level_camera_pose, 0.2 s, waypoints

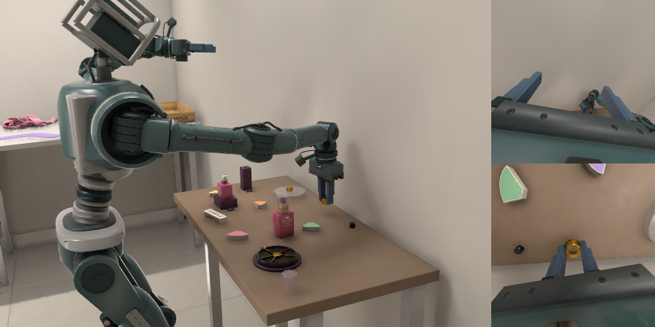R 226 545 1448, 1 100 0, -50 0 87, 26. L -118 94 1686, 100 7 -2, -1 -11 -99, 110. Base. Camera 595, -1 28 96, 100 4 0
R556636612501600500450500587026 L470524671600507498499489401110 B500500500

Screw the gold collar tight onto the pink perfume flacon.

R545632616500600500435500576000 L470524672
